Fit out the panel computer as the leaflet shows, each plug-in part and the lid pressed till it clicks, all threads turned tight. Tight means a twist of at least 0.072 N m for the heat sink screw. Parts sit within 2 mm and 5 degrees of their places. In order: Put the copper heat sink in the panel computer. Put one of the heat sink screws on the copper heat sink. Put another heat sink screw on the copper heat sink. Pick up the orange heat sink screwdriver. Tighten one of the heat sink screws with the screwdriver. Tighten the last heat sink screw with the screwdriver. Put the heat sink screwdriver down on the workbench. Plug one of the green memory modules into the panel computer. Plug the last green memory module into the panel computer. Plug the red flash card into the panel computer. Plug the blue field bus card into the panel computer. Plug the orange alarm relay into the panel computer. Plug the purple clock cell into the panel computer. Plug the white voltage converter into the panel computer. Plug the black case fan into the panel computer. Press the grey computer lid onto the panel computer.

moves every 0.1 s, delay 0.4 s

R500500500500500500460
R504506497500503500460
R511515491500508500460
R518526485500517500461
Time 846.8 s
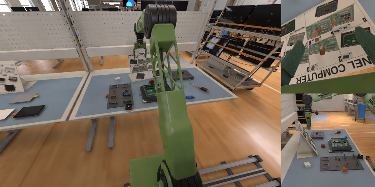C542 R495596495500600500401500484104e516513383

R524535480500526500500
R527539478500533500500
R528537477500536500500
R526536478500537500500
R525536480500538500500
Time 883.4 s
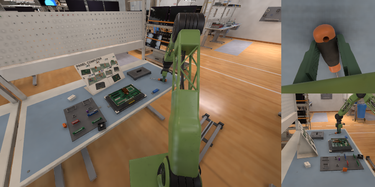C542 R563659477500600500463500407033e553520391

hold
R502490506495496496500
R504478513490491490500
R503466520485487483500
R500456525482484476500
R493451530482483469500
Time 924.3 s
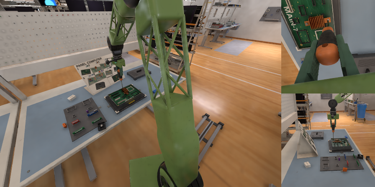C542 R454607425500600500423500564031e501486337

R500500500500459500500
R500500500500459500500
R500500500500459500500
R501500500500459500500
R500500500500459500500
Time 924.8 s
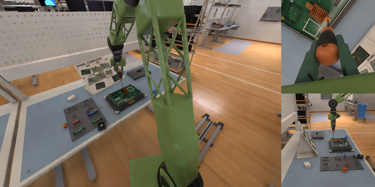C542 R454607425500600500400500493031e501486336

R500500501500459500500
R500500501500459500500
R500500501500459500500
R500499500500459500500
R500500500500459500500
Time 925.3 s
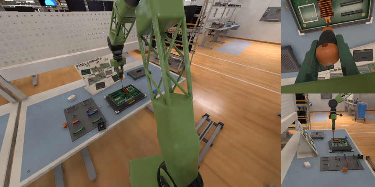C542 R454607425500600500434500425031e501486337

R500500500500459500500
R500500501500459500500
R500500501500459500500
R500500501500459500500
R499500500500464500500
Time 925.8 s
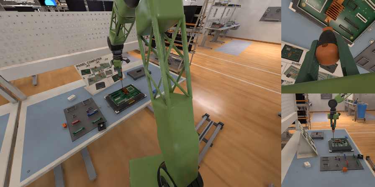C542 R454607425500600500505500400031e501486337

R499503500500480500500
R500505500500499500500
R500505500500520501500
R500505500500535501500
R500505500500541500500
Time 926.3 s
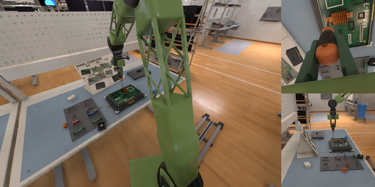C542 R454607425500600500571500429031e501486337

R500505500500542500500
R500505499500542500500
R500505499500542500500
R500505499500542500500
R500505500500542501500
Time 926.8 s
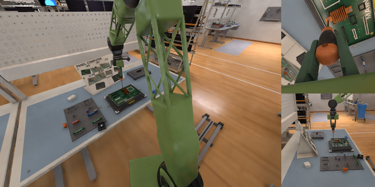C542 R454608425500600500541500409031e501486337

R500505500500542500500
R500505500500543500500
R500505499500543500500
R500505499500542500500
R499505500500542500500
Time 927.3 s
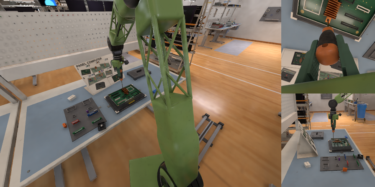C542 R454608425500600500466500406031e501486337

R500505500500542500500
R500505500500542500500
R500505500500542500500
R499505500500542500500
R500505500500542500500
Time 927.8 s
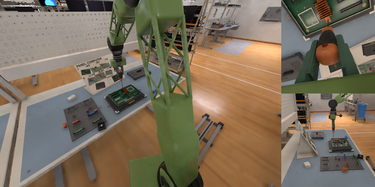C542 R454608425500600500410500457031e501486337

R500505500500543500500
R500505500500543500500
R499505500500542500500
R499505500500542500500
R500505500500542500500
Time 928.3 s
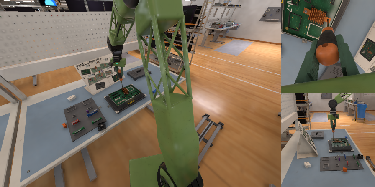C542 R453608425500600500405500531031e501486337

R500505500500542501500
R500505500500542501500
R499505500499542500500
R499505500499542500500
R500505500500543500500
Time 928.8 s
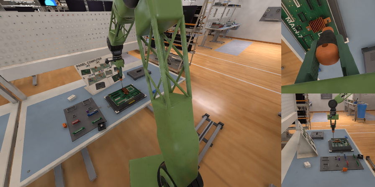C542 R453608425500600501454500589031e500486337

R500505500500543501500
R500505500499542501500
R500505500499534500500
R499505500500518500500
R499505500500506500500
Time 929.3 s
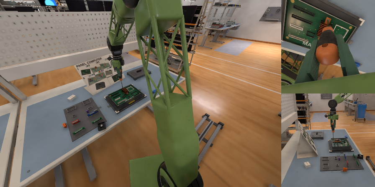C542 R453608425500600501529499596031e500486337

hold
hold
R500502500
R500499500500498501500
R500499499500484501500
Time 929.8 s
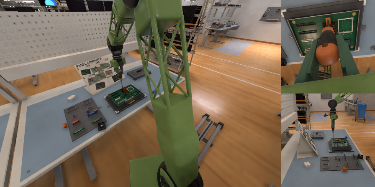C542 R453608425501600501569499573031e500486337

R499499499500468500500
R499499499499460500500
R500499500499459500500
R500499499499459501500
R500500499499459500500
R500500500500459500500
